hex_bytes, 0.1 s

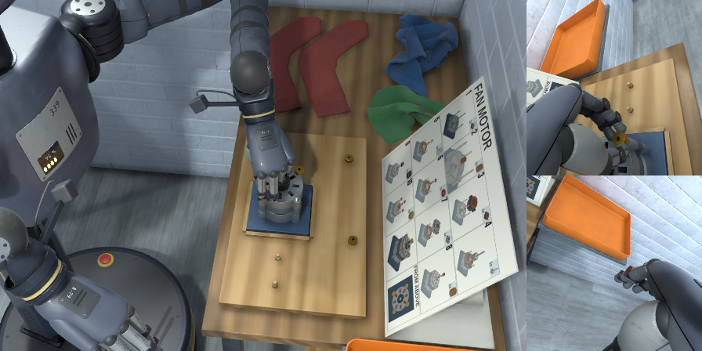R -197 772 353, 0 100 0, 92 0 -38, 96, tips 15 -12 123, 21 106 124, 4 106 125, -13 107 122, -28 104 102. L -3 925 722, 0 100 0, -33 0 94, 10, tips 15 -34 124, 24 -60 125, 7 -59 125, -10 -43 56, -22 -42 51. Camera 1049, 0 78 63, 100 0 0

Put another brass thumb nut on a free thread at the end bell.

8008008008008008000008008008008008008008008008008008008008008008008017FD8148008028E4FFF800800800800800800800800800800800800800800800
